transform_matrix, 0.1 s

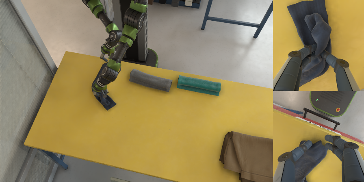R 352 -33 835, 1 -1 -100, -45 89 -2, 32, tips 0 -25 145, 12 24 147, -12 24 147. L 628 -9 831, -2 -7 -100, 59 -81 5, 0, tips 0 8 147, 12 -8 148, -12 -8 148. Base. Camera 1323 444 2328, -45 -14 -88, -24 97 -3
right matrix: -0.893 -0.450 0.010 0.352 -0.450 0.893 -0.012 -0.033 -0.003 -0.015 -1.000 0.835; gripper: 0.032; thumb: 0.000 -0.025 0.145; index: 0.012 0.024 0.147; middle: -0.012 0.024 0.147
left matrix: 0.809 0.588 -0.015 0.628 0.586 -0.807 -0.071 -0.009 -0.054 0.049 -0.997 0.831; gripper: 0.000; thumb: 0.000 0.008 0.147; index: 0.012 -0.008 0.148; middle: -0.012 -0.008 0.148
base: 0.000 0.000 0.000

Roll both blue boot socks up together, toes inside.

right matrix: -0.932 -0.362 0.009 0.353 -0.362 0.932 -0.033 -0.032 0.003 -0.034 -0.999 0.829; gripper: 0.031; thumb: 0.000 -0.025 0.146
left thumb: 0.000 -0.003 0.143; index: 0.012 0.001 0.144; middle: -0.012 0.001 0.145
